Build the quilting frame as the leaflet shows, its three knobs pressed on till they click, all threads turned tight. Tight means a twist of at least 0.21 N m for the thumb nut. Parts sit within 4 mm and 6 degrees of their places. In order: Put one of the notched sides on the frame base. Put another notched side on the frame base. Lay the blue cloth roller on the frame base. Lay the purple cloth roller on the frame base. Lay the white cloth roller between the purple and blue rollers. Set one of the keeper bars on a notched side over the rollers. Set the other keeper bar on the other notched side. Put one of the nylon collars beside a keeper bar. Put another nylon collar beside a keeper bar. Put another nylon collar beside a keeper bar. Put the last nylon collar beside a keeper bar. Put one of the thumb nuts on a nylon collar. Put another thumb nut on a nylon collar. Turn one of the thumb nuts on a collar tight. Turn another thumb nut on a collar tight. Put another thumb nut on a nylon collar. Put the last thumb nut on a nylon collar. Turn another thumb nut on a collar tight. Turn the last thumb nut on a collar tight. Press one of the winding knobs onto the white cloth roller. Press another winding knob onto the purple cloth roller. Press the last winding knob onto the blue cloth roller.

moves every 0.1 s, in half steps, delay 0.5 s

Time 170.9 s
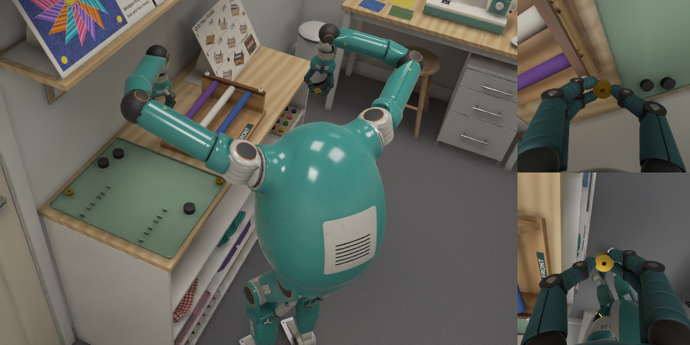C544 R579801670499600500600501496018t500481645i512515646m488517647e650758656 L442806633500600500434500425017t500518645i512483647m488484646e438744560

R456506517502430499500
R455506518501430502500
R455508518500430500500
R455504518500430500500
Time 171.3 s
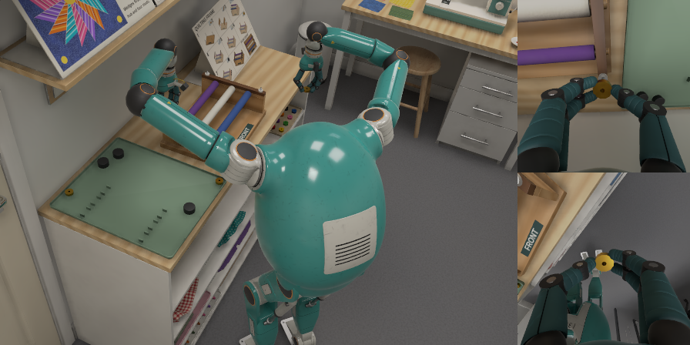C544 R570803674499600500588501547018t500481645i512515646m488517647e639762661 L446806637500600500452500412017t500518645i512483647m488484646e439744563

R455504516500430500500e457486505 L500498500
R455506516501430502500e459482503
R455504518501430502500
R455506518500430500500
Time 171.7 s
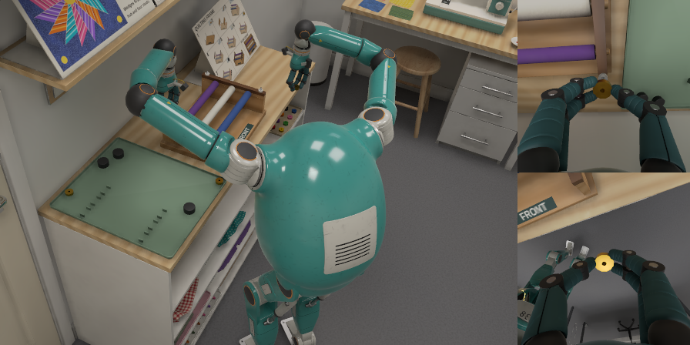C544 R559804678500600500547500588018t500481645i512515646m488517647e629763663 L446806637500600500452500412017t500518645i512483647m488484646e439744563

R455504518503430501500
R456506517503430501500
R456506517500430500500
R456504517500430500500
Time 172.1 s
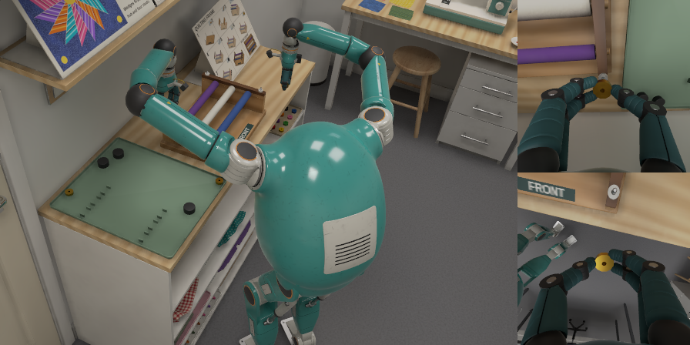C544 R550805682500600499503501600018t500481645i512515646m488517647e619762664 L446806637500600500452500412017t500518645i512483647m488484646e439744563

R458504516500434500500
R466504513503448501500
R477502508503464501500
R488500503500480500500
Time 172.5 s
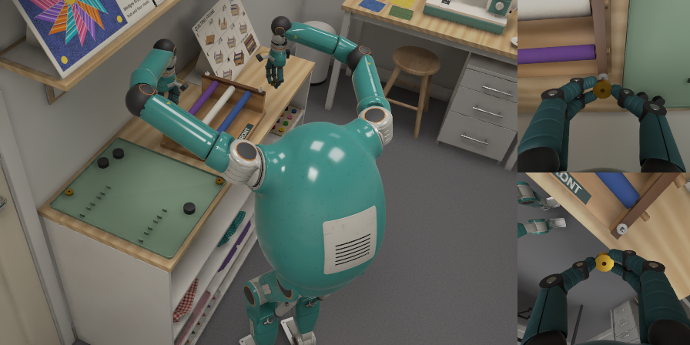C544 R539807686500600499447501585018t500481645i512515646m488517647e608763664 L446806637500600500452500412017t500518645i512483647m488484646e439744563

hold
hold
hold
R501510502 L500510500
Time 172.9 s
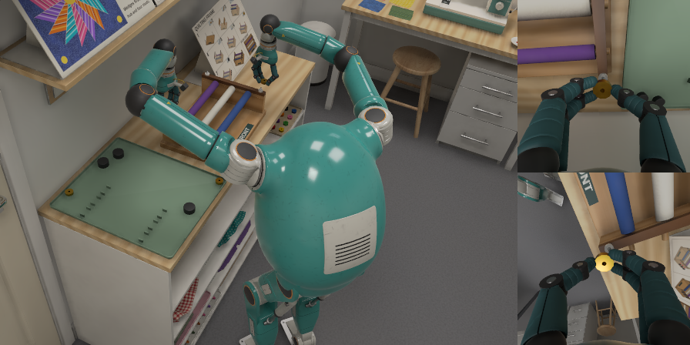C544 R532808689500600500420500560018t500481645i512515646m488517647e599763663 L446806637500600500452500412017t500518645i512483647m488484646e439744563

R501520502 L500520500
R498522501 L500522500
R498518501 L500518500
R500518500 L500516500
R500516500 L500514500
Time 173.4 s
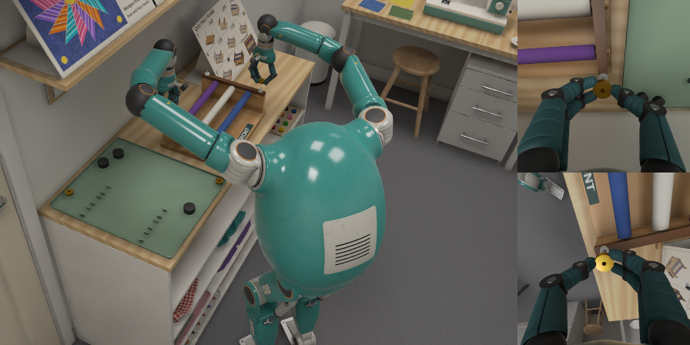C544 R531808689500600500416500555018t500481645i512515646m488517647e598763663 L446806637500600500452500412017t500518645i512483647m488484646e439744563

R500512500 L500512500
R500512500 L500512500
L500508500
L500502500
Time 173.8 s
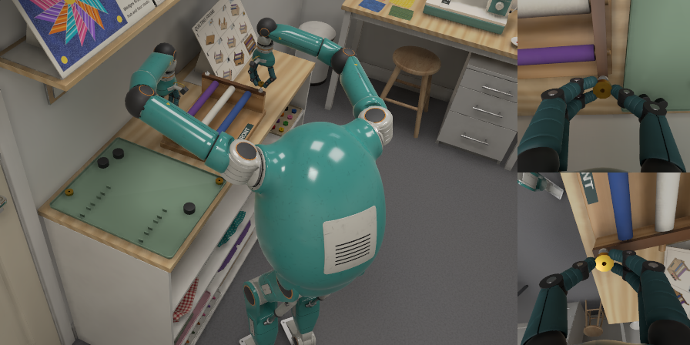C544 R531812689501600500417501555018t500481645i512515646m488517647e599766663 L446811637500600500452500412017t500518645i512483647m488484646e438746563

hold
hold
R500502500500546500500 L500502500500546500500
R500502500500592500500 L500502500500592500500e499502503
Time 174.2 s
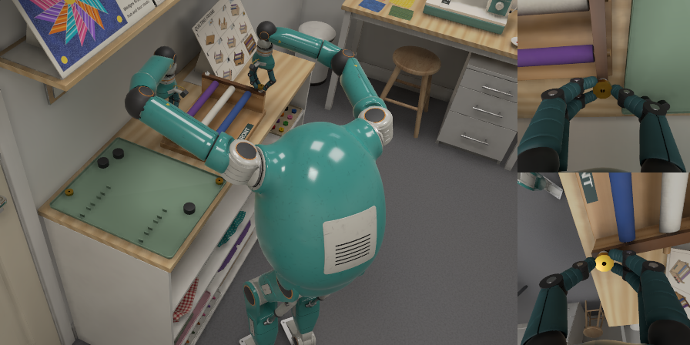C544 R531815689500600500416500555018t500481645i512515646m488517647e599767663 L446813637500600500452500412017t500518645i512483646m488484646e438747563

R499502498500608500500 L500502500498608501500
R499502498498610501500 L501502502498610501500
R499502498498610501500 L501502502499610498500
R500502500500610500500 L500502500499612498500
R499502498500610500500 L500502500500612500500
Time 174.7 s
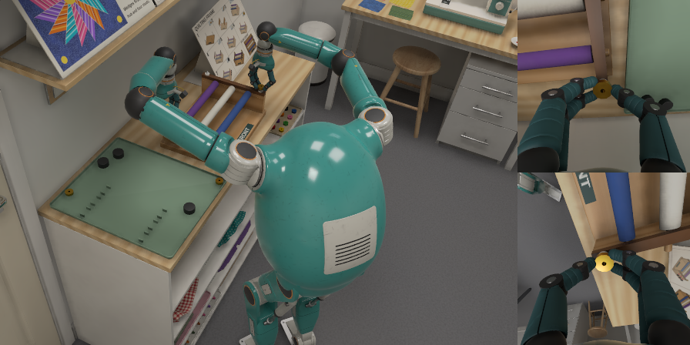C544 R531815689500600500431500573017t500481645i512515646m488517647e599767663 L446813637500600501433501426017t500518645i512483646m488484646e438747563

R499502498500610500500 L501502502500612500500e499504503
R498502501500610500500 L502502499500610500500
R498502501500610500500 L502502499500610500500
R497502499498610501500 L500502500500610500500
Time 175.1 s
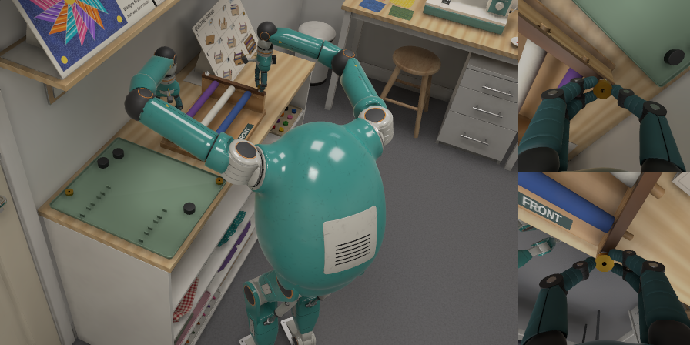C544 R531815689500600499506501600017t500481645i512515646m488517647e599767663 L446813637500600500400500498017t500518645i512483646m488484646e437749563

R500502500499610503500 L500502500500610500500m500508497
R500502500500610500500 L502502499500610500500e499502498
R498502501500610500500 L502502499499610498500
R498502501500610500500 L502502499499610498500
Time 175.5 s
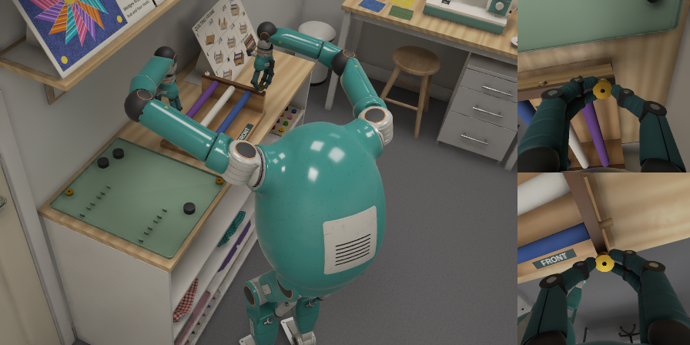C544 R531815689500600500578500563017t500481645i512515646m488517647e599767663 L446813637500600500431500573017t500518645i512483646m488484646e437751563

R500502500500610500500 L502502499500612500500
R500502500500610500500 L500502500500610500500
R498502501501612502500 L500502500500612500500
R500502500501610502500 L499502498500610500500e498504497
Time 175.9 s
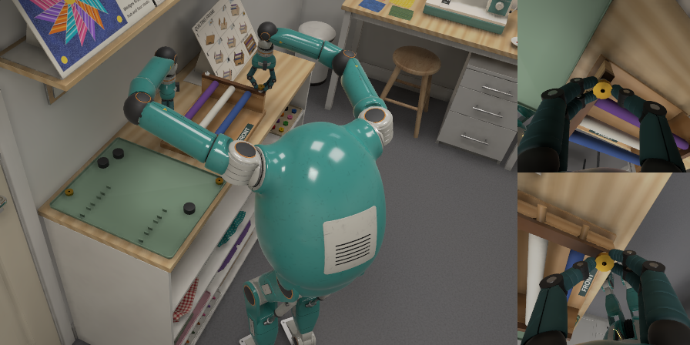C544 R531815690499600500599501486017t500482645i512515646m488517647e599767663 L446813637500600500507500600017t500518645i512483646m488484646e436752563

R499502498498610501500 L499502498500610500500
R498502501498610501500 L499502498500610500500
R498502501500610500500 L499502498500610500500e499500498
R499502498500610500500 L500502500500610500500
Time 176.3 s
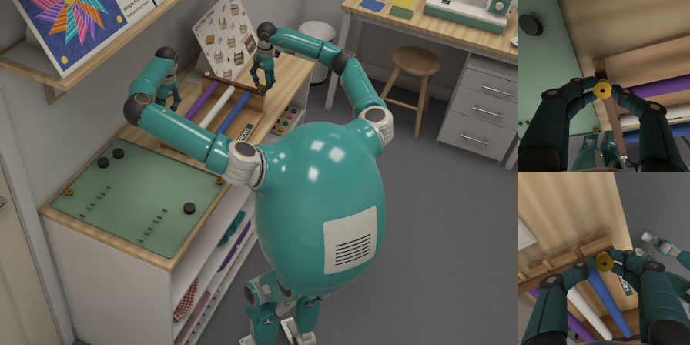C544 R531815690500600501556501417017t500482645i512515646m488517647e599767663 L446813637500600500578500562017t500518645i512483646m488484646e436754563

R500502500500610500500 L500502500499612498500
R500502500500610500500 L498502501499612498500
R497502499500610500500 L498502501500610500500
R497502499500610500500 L498502501500610500500
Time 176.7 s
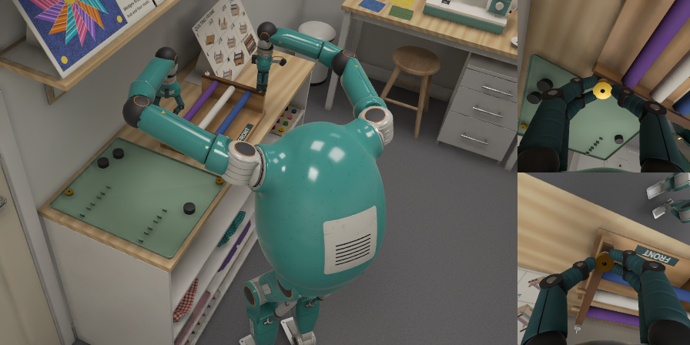C544 R531815690500600501478500402017t500482645i512515646m488517647e599767663 L446813637499600500599501485017t500518645i512483646m488484646e436755563

R500502500500602500500 L498502501500602500500e500500500
R500502500500566500500 L500502500500566500500
hold
L501502502499504498500
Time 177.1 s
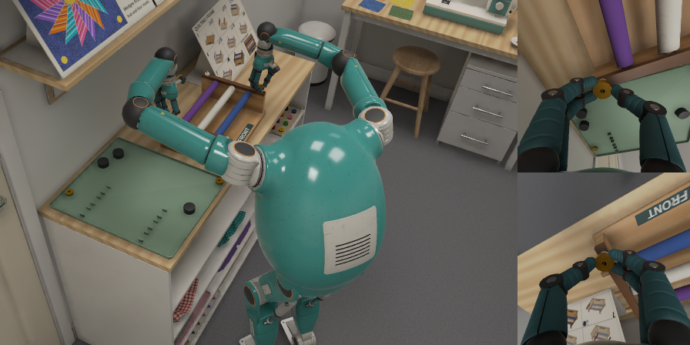C544 R531815689500600501413501450017t500481645i512515646m488517646e599767663 L446813637500600500555500417017t500518645i512483646m488484646e435757563

hold
L501502502500500500500
Rt500509497i500494498m500492498 Lt500490496i500508497m500507498
R498502501500496500500t500503499i500498499m500497499 L500502500500496500500t500497499i500503499m500502499
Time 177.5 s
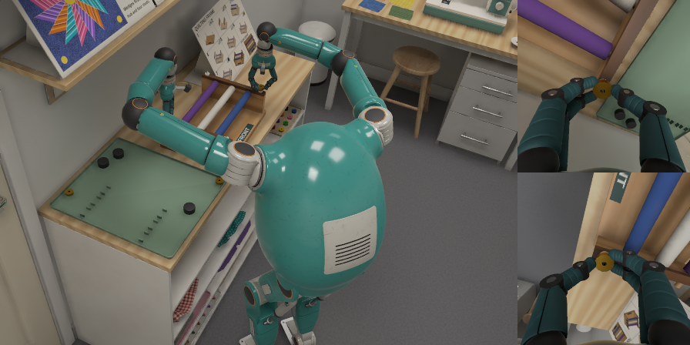C544 R531815689501600500400501507017t500481645i512515646m488517646e599767663 L446813637500600501499501400017t500518645i512483646m488484646e435757562

R498502501500486500500t500499500i500501500m500501500 L501502502500484500500t500501500i500499500m500499500
R498502501500450500500t500498500i500502500m500502500 L501502502500450500500t500502500i500498500m500498500
R499502503500414500500t500497500i500503500m500504500 L501502502500416500500t500503500i500497500m500497500
R499502503500398500500t500497500i500504500m500504500 L501502502500398500500t500504500i500495500m500496500
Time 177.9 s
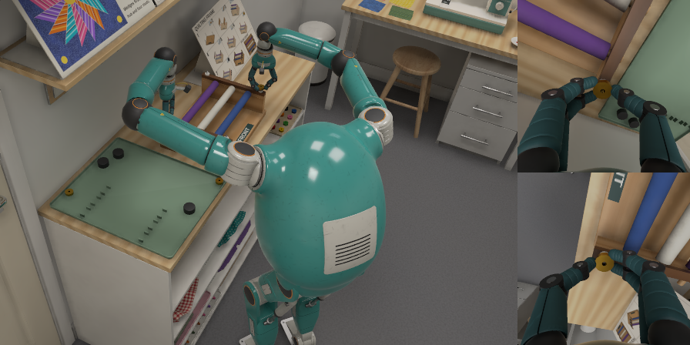C544 R531815689501600500400501508017t500481645i512515646m488517646e599767663 L446814637500600500498500400017t500518645i512483646m488484646e435757563

R499502503500396500500 L501500502500396500500t500504500i500495500m500495500
R500502500500396500500t500499500i500502500 L503500501500396500500t500503500e503488501
R500500500500396500500i500503500m500502500 L502502499500396500500
R498500501500396500500 L500502500501396502500
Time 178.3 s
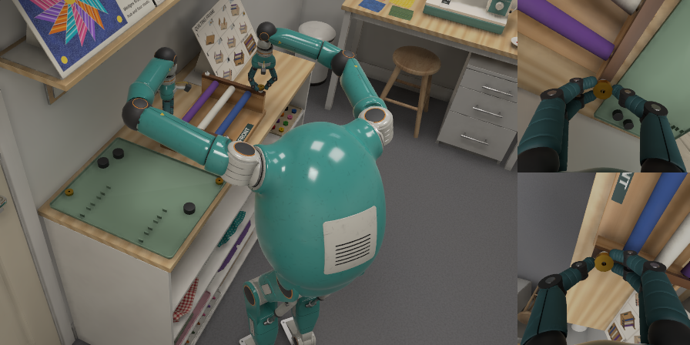C544 R531815689500600500402500482022t500479645i512517646m488518647e599767663 L446814637500600500524500403021t500520645i512482646m488482646e435757563

R498502501502394499500t500499500 L498502501501396502500
R497502499502394499500i500502500 L499500503500396500500
R500502500500396500500 L499502503500396500500
R500502500500396500500 L501502502500396500500e503490501
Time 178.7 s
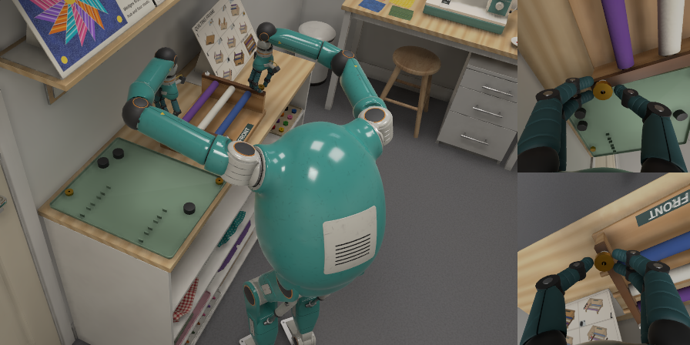C544 R531816690500600500451500413028t500476645i512521646m488522647e599767663 L446814637500600500590500456031t500525646i512477646m488477646e435755563

R499502498500396500500 L500502500500396500500
R497500499500394500500 L498502501500396500500
R497500499500396500500 L498502501500396500500
R499502498500396500500 L498500501500396500500
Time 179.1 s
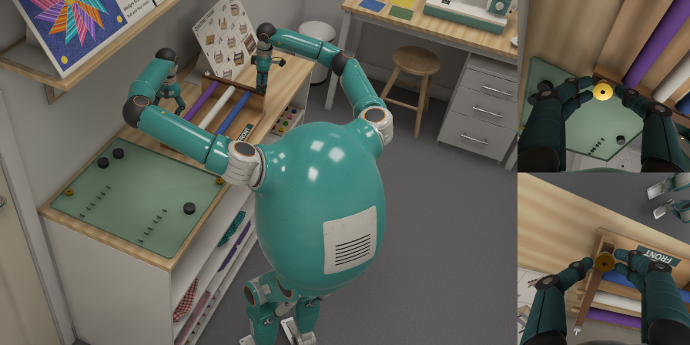C544 R530816690500600501518501402030t500476645i512523646m488523647e599767663 L446814637500600500597500522031t500525646i512476646m488477646e436755563

R501502497500396500500 L498500501498396501500e504490502
R502500499500396500500 L497500499498398501500
R500500500500394500500 L500500500501396502500
R500500500500396500500 L499500498501396502500
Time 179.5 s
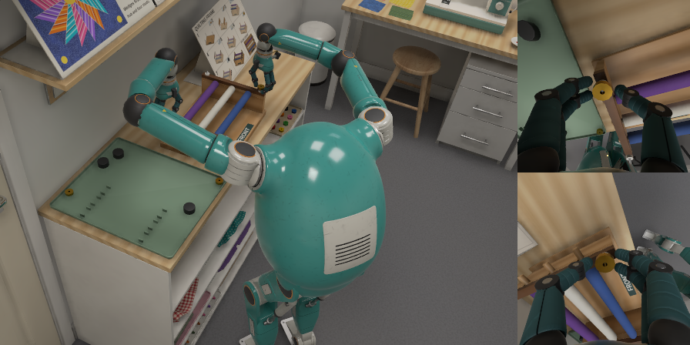C544 R530816690499600501582501443031t500475645i512524646m488523647e599768663 L446815637500600500554500584031t500525646i512476646m488477646e436754564

R501500497500396500500 L499502498500396500500
R502500499500396500500 L497502499500396500500e504488502
R502500499500394500500 L497500499500396500500
R502500499500394500500 L500498500500396500500
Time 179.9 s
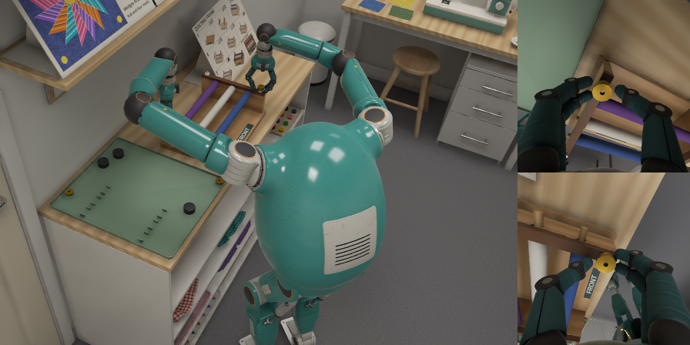C544 R530816689499600500598501517031t500475645i512524646m488523647e599768663 L446815638500600499479501598031t500525646i512476646m488477646e437752564

R502500499500396500500 L501500497500396500500
R501500502500396500500 L501500497501396502500
R501500502500394500500 L499500498500396500500
R502500499500396500500 L499500498500398500500e504488502
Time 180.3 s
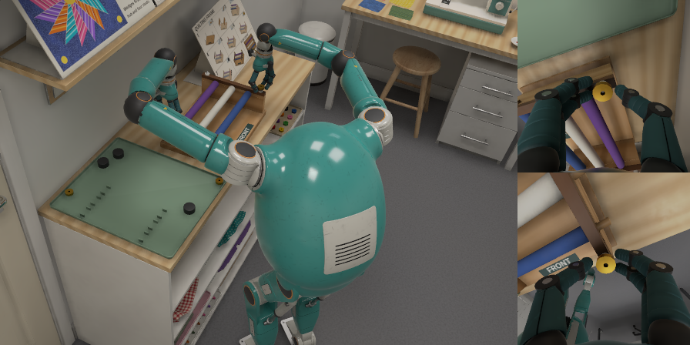C544 R530816689499600500558501582031t500475645i512524646m488523647e599768663 L445815637500600500416500555031t500525646i512476646m488477646e437750564

R502500499500396500500 L502500499500396500500
R501500502500396500500 L502500499500396500500
R501502502502404499500 L501502497500404500500
R500502500502438499500 L500500500500440500500
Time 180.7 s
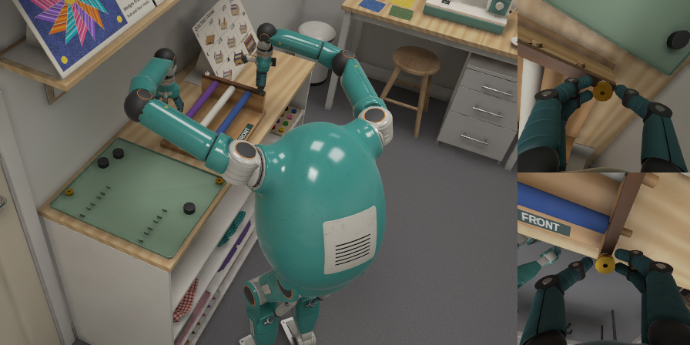C544 R531816689500600499483501599031t500475645i512524646m488523647e599768663 L446815637500600500402500480031t500525646i512476646m488477646e437749563

R500500500 L500500500500478500500
hold
hold
R500500500498504501500t500504500i500497500m500495500 L500500500500502500500t500496500i500504500m500503500
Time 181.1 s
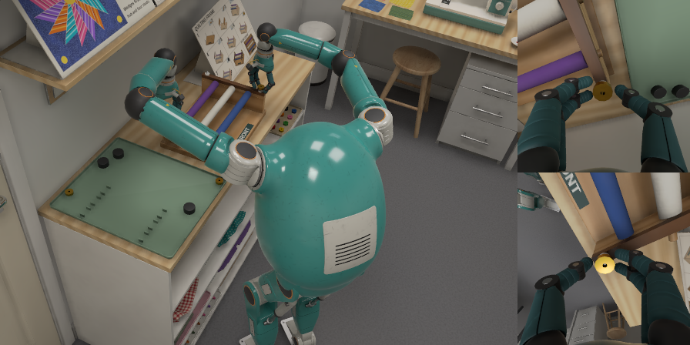C544 R531816689500600499419500558031t500475645i512524646m488523647e599767663 L446815637500600500443500418031t500525646i512476646m488477646e438747563

R500498500498508501500i500496500 L500500500500506500500t500495500i500505500m500504500
R501498502500516500500t500504500m500495500 L500498500500516500500t500495500
R500498500500528500500t500504500i500496500m500494499 L500498500500530500500t500495500i500505500m500504500
R500500500500560500500t500499500i500496500m500494500 L498500501500562500500t500495500i500505500m500504500
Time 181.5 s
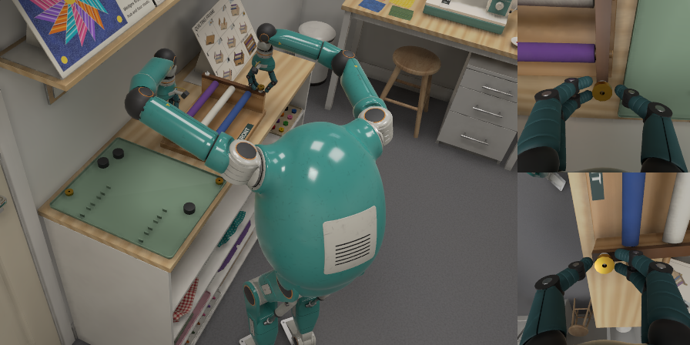C544 R531816689501600500410500543031t500475645i512524646m488523647e599767663 L446815637500600500459500409031t500525646i512476646m488477646e438747563

R499500498500592500500t500499500i500496500m500499500 L498500501500592500500t500499500i500501500m500504500e498506501
R499502498500608500500i500496500 L498502501500606500500t500499499i500501499m500499500
R499502498500610500500i500501500m500498499 L500500500500608500500t500494498i500505498m500503499
R500502500500610500500t500505498i500498499m500494498 L500502500500610500500t500489496i500509497m500506498e498506501
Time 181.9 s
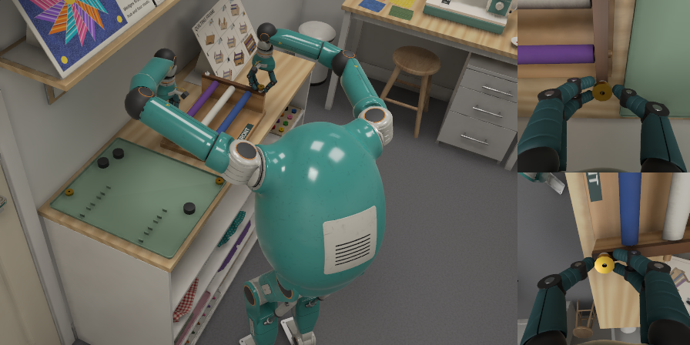C544 R531816689500600500414500551023t500479645i512520646m488519647e599767663 L446814637500600500451500413023t500520646i512480647m488480646e438747563

R500500500500610500500t500510497i500494498m500490497 L501500502500610500500t500490497i500508498
R499498498500612500500t500514496i500491497m500487496 L501500502500610500500
R499498498500612500500t500512496 L501500502499610498500m500507498
R497498499500610500500m500487495 L503500501500610500500t500490496i500508497
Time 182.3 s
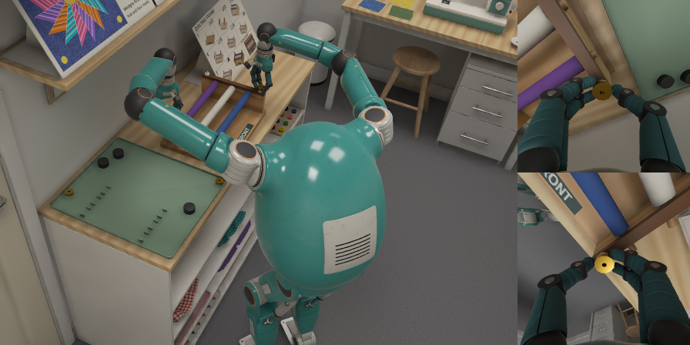C544 R531816689500600500465500594022t500478645i512516646m488518647e599767663 L445815637500600500407500462020t500519646i512481647m488482647e437749563

R497498499501610502500i500492497m500486495 L503500501500610500500t500489496i500509497m500508497e501502504
R497498499501610502500 L502500499500610500500t500488495i500510497m500509497
R498498501498610501500 L502498499500610500500
R498498501498610501500 L502498499500610500500
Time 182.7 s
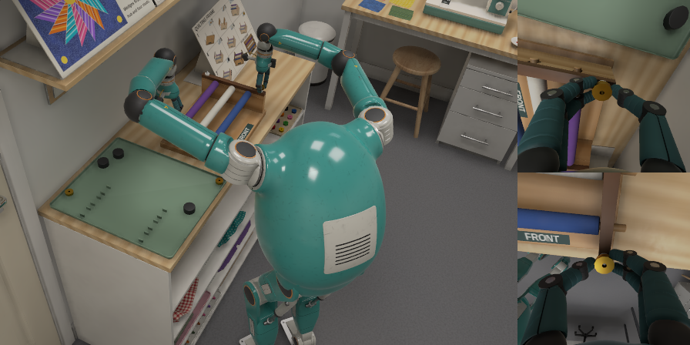C544 R531816689500600500545500589018t500481645i512516646m488518647e599767663 L445815637500600500409500542018t500517645i512482646m488482646e437751564

R498498501500610500500 L502500499500610500500
R498498501500612500500 L502500499500610500500e500500500
R498498501500612500500 L501500497500610500500
R498498501501610502500 L501500497500610500500
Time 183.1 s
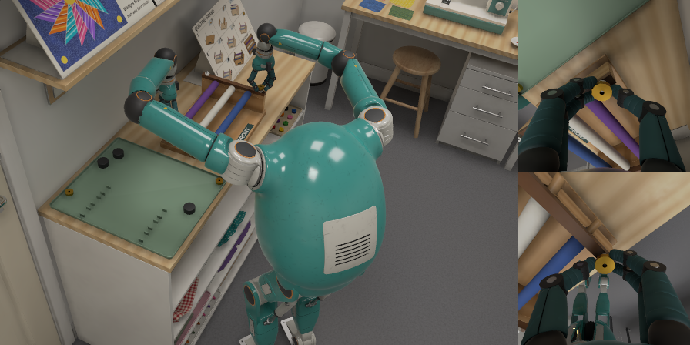C544 R530817689499600500596501527018t500482645i512516646m488517647e599768663 L446815638500600500469500595017t500517645i512483646m488483646e436752564

R498498501501610502500 L499500498499610498500
R498498501500610500500 L499498498499610498500
R498498501500610500500 L499500498500610500500
R498498501500610500500 L499500498500610500500e499500498
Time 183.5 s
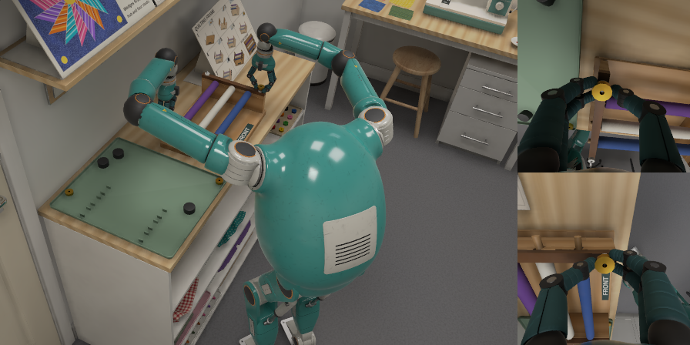C544 R531816690499600500585501448018t500482645i512516646m488518647e599768663 L446815638499600500549500587017t500517645i512483647m488483646e436753563

R500498500500610500500 L499500498500610500500
R500498500500610500500 L499498498500610500500
R498498501500610500500 L497498499500608500500
R500498500501612502500 L497500499500608500500
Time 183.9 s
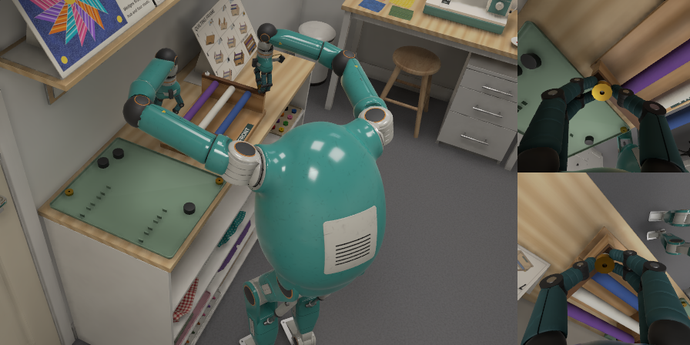C544 R531817690500600501520501402018t500482645i512516646m488517647e599768663 L446815637500600500597500524017t500517645i512483647m488483646e436755563

R500498500501612502500 L497500499500610500500
R500500500500610500500 L498500501499610498500e500502500
R500498500500602500500 L498498501499602498500
R500498500500564500500t500509497i500495499m500489496 L500498500500564500500
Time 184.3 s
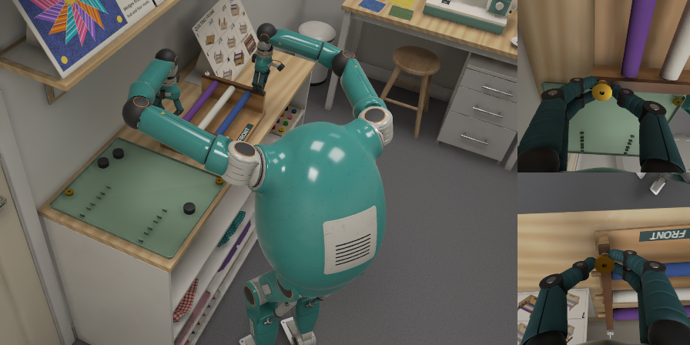C544 R531817690501600500442501419018t500481645i512515646m488517647e599768663 L446815637500600500584500445017t500517645i512483647m488483646e435756563

R501498502500524500500t500508497i500496499m500490496 L500500500500524500500
Rt500507498
hold
Rt500506498i500496499m500492497 Lt500491497i500507498m500506498
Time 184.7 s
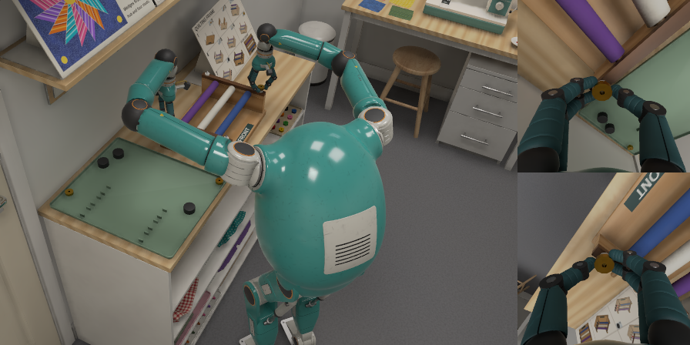C544 R531817689500600500401501488018t500481645i512515646m488517647e599768663 L446815637500600500518500402017t500517645i512483647m488483646e435757563

R500500500500496500500t500502499i500499499m500497499 L500498500500496500500t500497499i500502499m500502499
R501500502500486500500t500499500i500501500m500501500 L501498502500486500500t500501500i500499500m500499500
R501500502500452500500t500498500i500502500m500502500 L501500502500452500500t500502500i500498500m500498500
R501500502500416500500t500497500i500503500m500503500 L503500501501416502500t500503500i500497500m500497500
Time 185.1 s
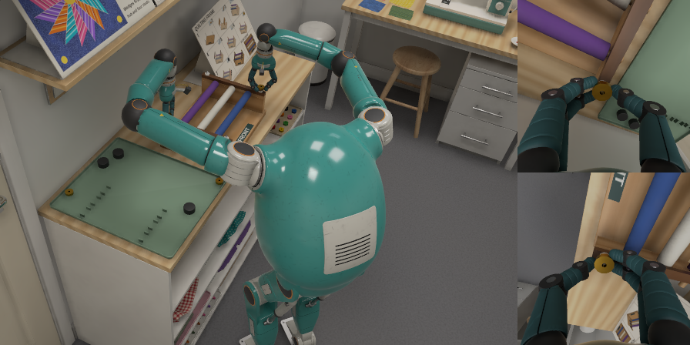C544 R531817689500600500400500507018t500481645i512516646m488517647e599768663 L446815636500600500499500400017t500517645i512483647m488483646e435758563

R501500502500400500500t500496500i500504500m500504500 L503500501501400502500t500504500i500496500m500496500e502490499
R500500500500396500500t500497500 L500500500500396500500t500505500i500495500m500496500
R498500501500394500500t500500499 L500500500500396500500
R498502501500394500500t500501500i500502500m500503500 L501500502500396500500t500502500i500498500
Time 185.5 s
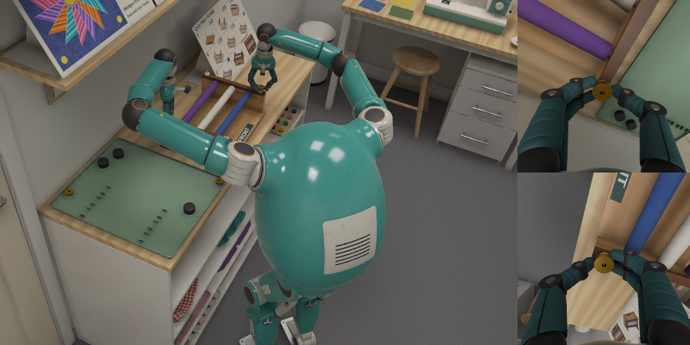C544 R531816689500600500401500490022t500479645i512517646m488518647e599768663 L446815637500600500515500401021t500519646i512482647m488481646e435758563

R498498501502396499500t500501500i500502500 L501498502500396500500e503490501
R500498500502396499500t500499500 L501500502500396500500
R497498499500394500500t500499500m500500499 L501500502501396502500
R497502499500396500500 L500502500501396502500
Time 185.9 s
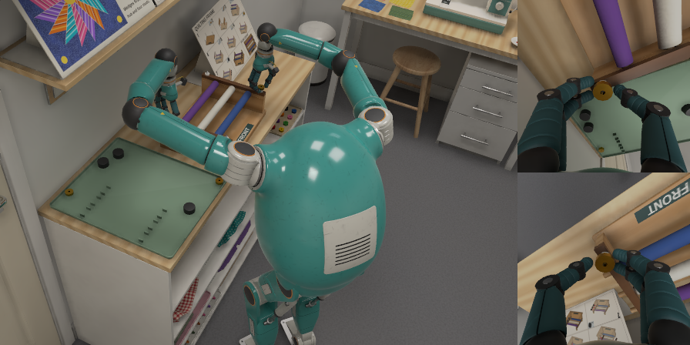C544 R531817690500600500435500424029t500476645i512521646m488522647e600768663 L446815637500600500579500439030t500524646i512477647m488478646e435756563

R497500499500396500500 L498498501500396500500
R499498498500394500500 L498498501500396500500e503490501
R499498498500396500500 L499500503500398500500
R500498500500396500500 L498498501500396500500
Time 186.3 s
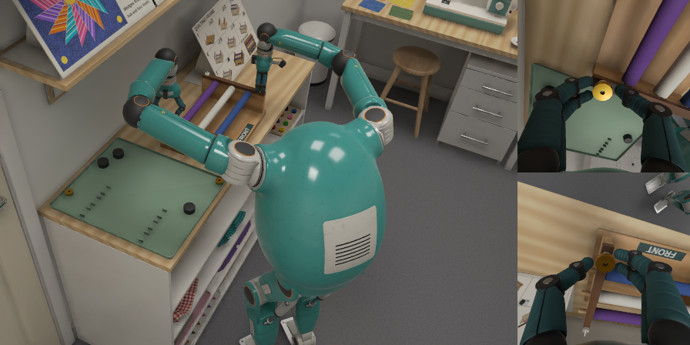C544 R531816690500600501508501400030t500476645i512523646m488524647e599767663 L446815637500600500599500512031t500525646i512476647m488477646e436755563

R500500500500396500500 L498500501500396500500
R501500497500396500500 L498500501501396502500
R501500497500394500500 L500500500501396502500e503488501
R501500497500394500500 L499498498500396500500
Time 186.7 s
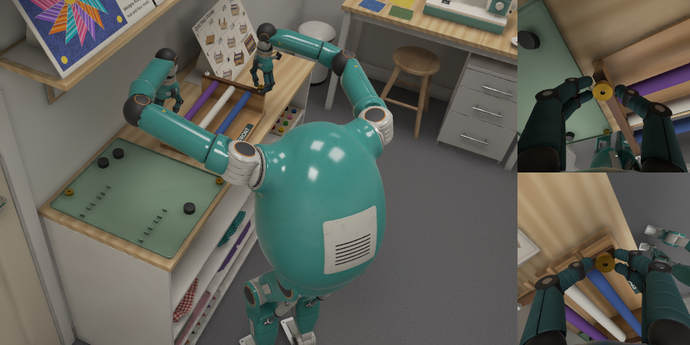C544 R530816690499600500576501435030t500476645i512523646m488523646e599767663 L446815637500600500562500579031t500525646i512476647m488477646e436754564

R499500498501396502500 L497500499500396500500
R500498500501396502500 L497500499500398500500
R502500499502396499500 L499500498500398500500
R502502499502396499500 L499500498500396500500e503486498
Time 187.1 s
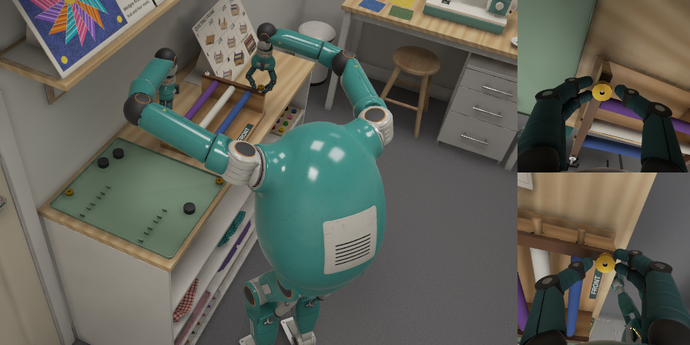C544 R530816689499600500600501508030t500476645i512523646m488523646e599767663 L446815638499600500489500599031t500525646i512476647m488477646e436752564

R502500499500396500500 L499500498500396500500
R503500501500396500500 L500498500500396500500
R503502501500396500500 L501502497500398500500
R500500500500396500500 L501500497500398500500
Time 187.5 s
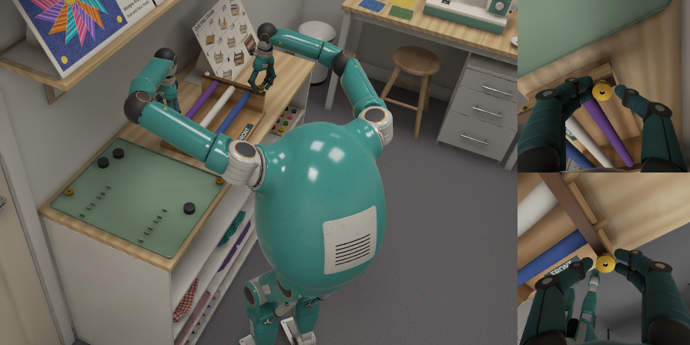C544 R530816689499600500565501576030t500476645i512523646m488523646e600768663 L446815637500600500422500563031t500525646i512476647m488477646e437751563

R500500500500396500500 L499498498500396500500
R501498502502396499500 L500498500500396500500e503488498
R501500502502396499500 L502500499500396500500
R500500500500402500500 L502500499500404500500
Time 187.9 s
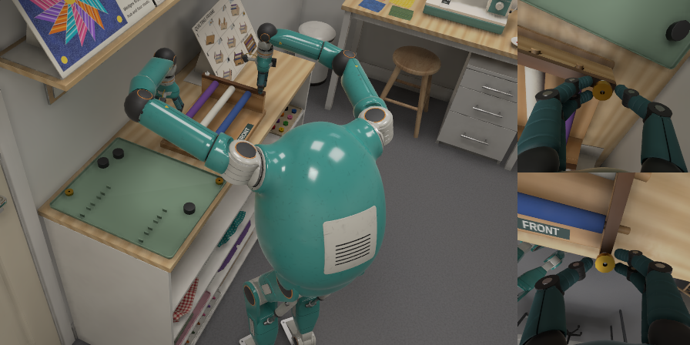C544 R531816689499600500492500600030t500476645i512523646m488523646e600768663 L446815637500600500400500491031t500525646i512476647m488477646e437749563

R500502500500438500500 L502502499498440501500
R501500502500478500500 L500500500500478500500
hold
R500498500
